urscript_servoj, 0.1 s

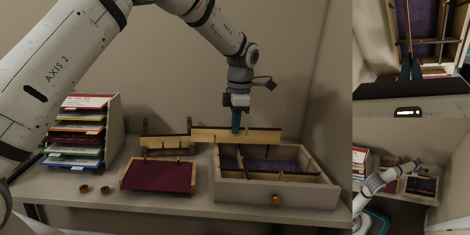R joints 26 42 81 0 58 46, 624 -269 144, -1 1 -100, -95 -31 0, 5. Torso joints 429. Camera -34 -350 459, 85 36 -39, 38 -92 -2
servoj([0.4472, 0.7278, 1.4055, 0.0071, 1.0185, 0.8084])
rq_move(244)
set_torso([0.429])

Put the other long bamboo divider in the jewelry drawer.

servoj([0.5320, 0.7932, 1.3028, 0.0061, 1.0562, 0.7505])
rq_move(255)
